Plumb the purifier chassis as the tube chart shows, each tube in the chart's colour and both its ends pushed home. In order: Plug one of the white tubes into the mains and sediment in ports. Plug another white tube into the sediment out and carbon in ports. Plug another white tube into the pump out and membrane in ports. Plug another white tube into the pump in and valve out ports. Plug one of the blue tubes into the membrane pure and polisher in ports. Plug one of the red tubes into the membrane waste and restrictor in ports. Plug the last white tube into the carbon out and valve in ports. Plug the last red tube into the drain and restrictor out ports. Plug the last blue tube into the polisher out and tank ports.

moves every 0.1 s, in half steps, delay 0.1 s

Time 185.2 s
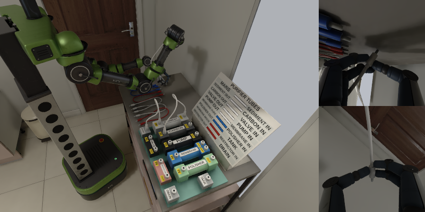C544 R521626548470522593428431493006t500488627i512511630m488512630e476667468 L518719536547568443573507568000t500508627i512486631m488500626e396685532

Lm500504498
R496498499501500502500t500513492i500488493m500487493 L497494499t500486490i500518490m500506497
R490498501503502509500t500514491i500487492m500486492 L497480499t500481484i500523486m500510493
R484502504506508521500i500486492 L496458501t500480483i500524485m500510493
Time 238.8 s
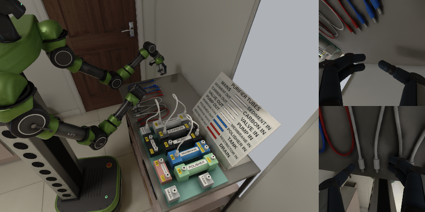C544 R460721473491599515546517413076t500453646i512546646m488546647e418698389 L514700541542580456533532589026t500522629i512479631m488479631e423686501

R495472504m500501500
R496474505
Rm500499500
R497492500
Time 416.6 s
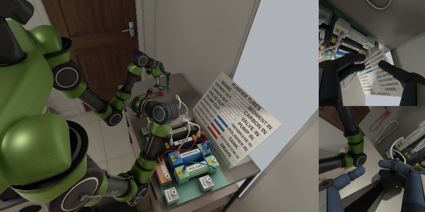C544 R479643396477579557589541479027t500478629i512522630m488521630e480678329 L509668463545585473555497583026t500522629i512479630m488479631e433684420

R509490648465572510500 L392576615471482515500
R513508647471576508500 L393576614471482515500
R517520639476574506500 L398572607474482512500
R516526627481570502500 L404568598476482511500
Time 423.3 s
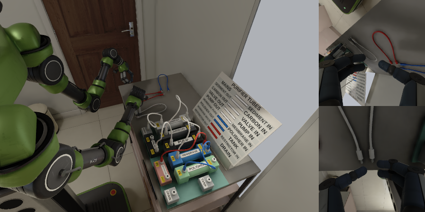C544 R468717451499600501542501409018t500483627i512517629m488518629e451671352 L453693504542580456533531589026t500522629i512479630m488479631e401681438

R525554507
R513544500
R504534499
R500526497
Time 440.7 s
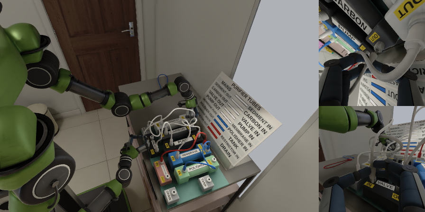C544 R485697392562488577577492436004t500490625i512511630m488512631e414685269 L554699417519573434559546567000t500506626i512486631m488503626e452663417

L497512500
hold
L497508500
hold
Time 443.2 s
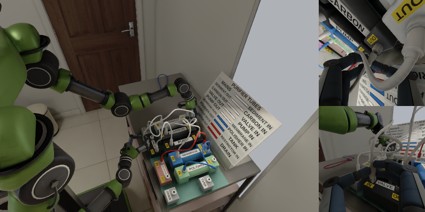C544 R484697392563488577577492436004t500490625i512511630m488512631e414685269 L555700418519572434559546567000t500506626i512485631m488503625e452663417

hold
hold
hold
L492512503
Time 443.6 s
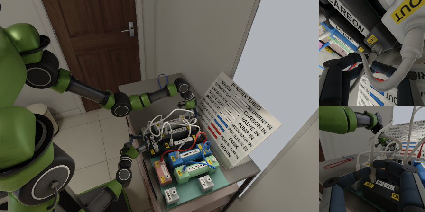C544 R485697392563488577577492436004t500490625i512511630m488512631e414685269 L554700418519572434559546567000t500506626i512485631m488503625e452664417

hold
hold
hold
hold
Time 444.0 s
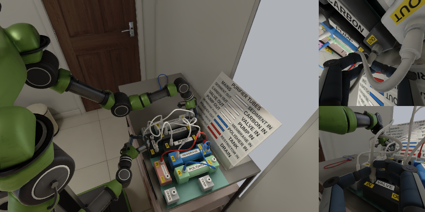C544 R485697392562488577577492436004t500490625i512511630m488512631e414685269 L554700418519572434559546567000t500506626i512485631m488503625e452664417

L496506501500500500500t500482484i500524486m500508494
L497502500t500489491i500518491m500500498
L499500498t500504500i500505497m500487504
L499498498t500513504i500497500m500481505
L499496498508500501500t500515504i500496500m500479505
L499492498517500503500t500513503i500496500m500483503
L496484501535498504500t500505501i500497500m500488502
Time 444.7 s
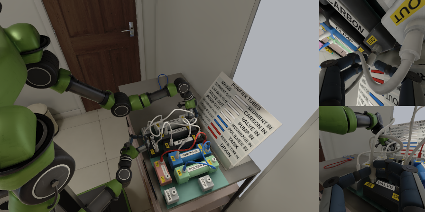C544 R485697392562488577577492437004t500490625i512511630m488512631e414685269 L554701418519574435559545568019t500519629i512482631m488484630e452664416

L491478502552498506500t500501500m500492501
L490472503573496511500t500498500m500496500
L490470500591496515500m500498500
L490474497599494516500i500501500m500499500
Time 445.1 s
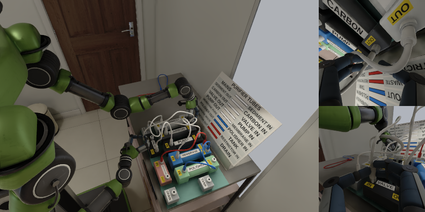C544 R484697392562488577577492436004t500490625i512511630m488512631e414685269 L553698419516589458557527578026t500521630i512479631m488476631e453665409

L494480495596494516500m500501500
L499484498576496511500i500502500m500502500
L505488506550498508500m500502500
L511492514528498504500m500502500
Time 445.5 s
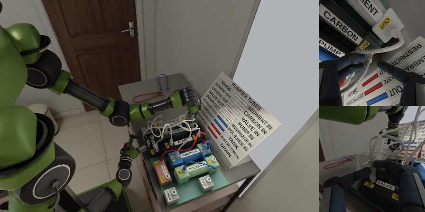C544 R485697392563488577577492436004t500490625i512511630m488512631e414685269 L553696420509600503554492584024t500520630i512480631m488478631e455664399

L513494520
L512496523m500501500
L511498522m500502500
L507502517
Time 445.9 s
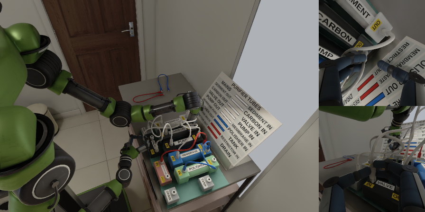C544 R485697392563488577577492436004t500490625i512511630m488512631e414685269 L555695423508599511553486583023t500520630i512481631m488479631e457661399

L503506510
L499510506m500503499
L497512502m500503499
L496522501
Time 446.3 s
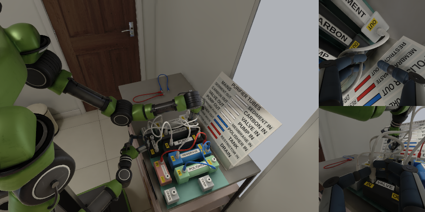C544 R485697392563488577577492436004t500490625i512511630m488512631e414685269 L556696425508599512553486583022t500520630i512481631m488480631e457661400

L496532501m500502500
L494538502
L493544500
L492550503m500498503
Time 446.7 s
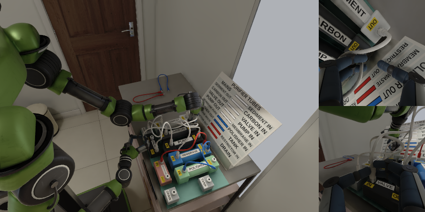C544 R484697392562488577577492436004t500490625i512511630m488512631e414685269 L556697424508599511553486583019t500520630i512484628m488484628e457661400

L494556505i500496504m500496505
L494554505i500494506m500494507
Li500493508m500492508
Li500491509m500491509
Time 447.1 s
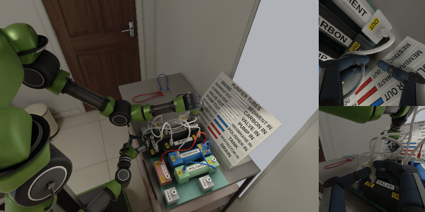C544 R484697391562487577577492436004t500490625i512511630m488512631e414685269 L555698424509599511553486583016t500520630i512486625m488487625e457661400

Li500489510m500489510
Li500488510m500487511
Li500487511m500486512
Li500486511m500485512
L494552505i500485511m500484512
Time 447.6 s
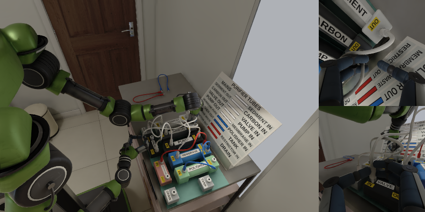C544 R484697391562487577577492436004t500490625i512511630m488512631e414685269 L555698424509599510553487584017t500520630i512485627m488486627e457661400

Li500485511m500483512
L496550501i500487509m500484510
L496554501i500487508m500484509
L494556499
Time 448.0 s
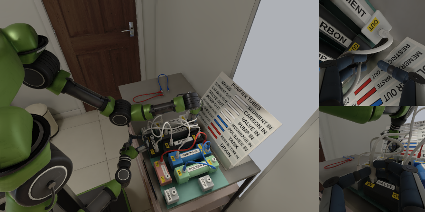C544 R484697392562487577577492436004t500490625i512511630m488512631e414685269 L555698425509599510553487584021t500520630i512481631m488483630e457661400

Lm500484509
Lm500483509
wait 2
L496540501504500502500i500487507m500482509
L497524500503500500500
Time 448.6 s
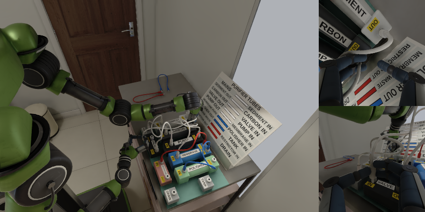C544 R484697391562487577577492436004t500490625i512511630m488512631e414685269 L555698425509599510553487584021t500520630i512481631m488483630e457661401

L497512500502500499500
L498502497502500499500m500482508
L494496492m500484506
L489492486i500492503
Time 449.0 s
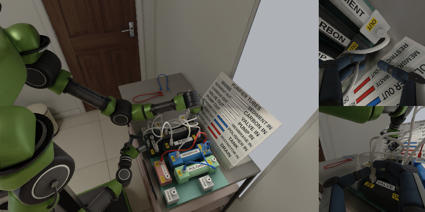C544 R485697392562488577577492436004t500490625i512511630m488512631e414685269 L556697426509599509554488584026t500520630i512476635m488477635e457661401

L486490481i500495501m500489503
L482486476i500497500m500490502
L481484477i500498499m500493500
L483482480i500500499m500498499
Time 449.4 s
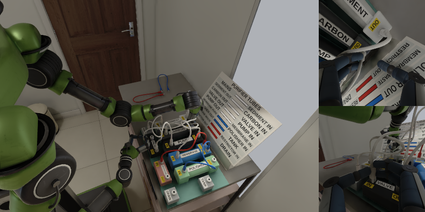C544 R485697392562488577577492436004t500490625i512511630m488512631e414685268 L554696423509599510554487583031t500520630i512474635m488469637e455663399

L488488487i500502498m500502497
Li500502498m500504497
Li500503498m500505497
Li500502498m500505497
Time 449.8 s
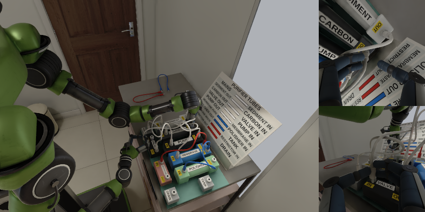C544 R485697392562488577577492436004t500490625i512511630m488512631e414685269 L553694422509599510554487583027t500520630i512477633m488474634e455664399

Li500502498m500504497
Lm500504498
L498496494t500505500i500496500m500498499
L503496490t500513500i500485500m500487499
L506492485t500521511i500473511m500475510
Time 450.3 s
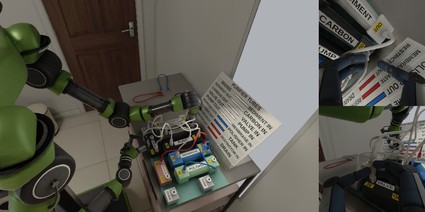C544 R485697392562488577577492436004t500490625i512511630m488512631e414685269 L553694422509599510554487583024t500521630i512480630m488479631e455664399

L508492484t500525515i500467515m500469515
L510490483t500519512i500468512m500471512
R500496500500496497500 L511488482t500511505i500470505m500474505
R504490502502492496500 L516482481t500504502i500479501m500484502
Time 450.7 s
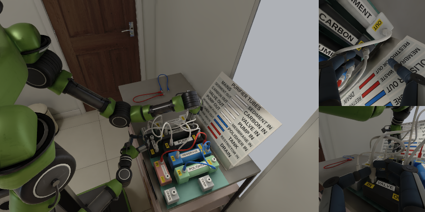C544 R485697392562488577577492437004t500490625i512511630m488512631e414685269 L554694421509599510554487583086t500550644i512449646m488444646e456662398

R510480507502488493500 L519476479m500493501
R514472512504484492500 L520470480i500494499m500501501
R514460522506486491500 L521462485i500500499m500506500
R513456530507492492500 L519456489i500504499m500508500
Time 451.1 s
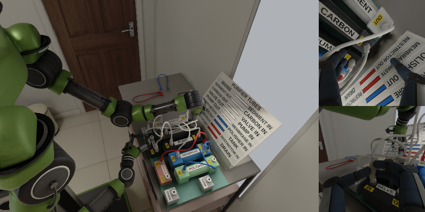C544 R486694393557485581580490441004t500490625i512511630m488512631e414686273 L557691419509599510554487583100t500552645i512435647m488435648e459659397

R512474536506504495500 L514448492i500506500m500508500
R512500536504512499500 L507442492i500506499m500507499
R517524530502514503500 L502422493i500506500m500505499
R522532523501512504500 L500402493i500505499m500503499
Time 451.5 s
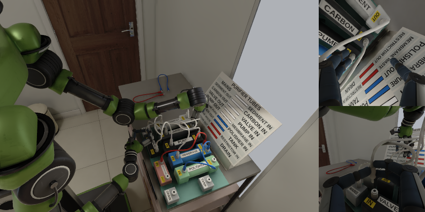C544 R489691399558481579580491440004t500490625i512511630m488512631e419688276 L559684419509599510554487583089t500552645i512443647m488447647e462656397

R523532518501508504500 L500388493i500504500m500501499
R522528513502506503500 L501380492i500503499
R516526508 L500386490
R510524503 L500398490497498500500m500497499
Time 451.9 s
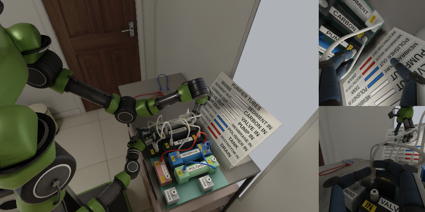C544 R493696402562482577577493436004t500490625i512511631m488512631e422689280 L559670419509599511554486583084t500552645i512449646m488451648e465651397

R503518500 L500420490m500497498
R496516498
L502450486i500499500m500498496
R491506494 L503454483i500499501m500499496
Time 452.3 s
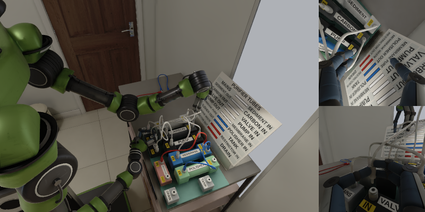C544 R495699403562482576577494436003t500491624i512511631m488512631e422689281 L558664420508599513555485582085t500552645i512450646m488449649e466650397

R492504493
Lm500499495
hold
Lm500499495
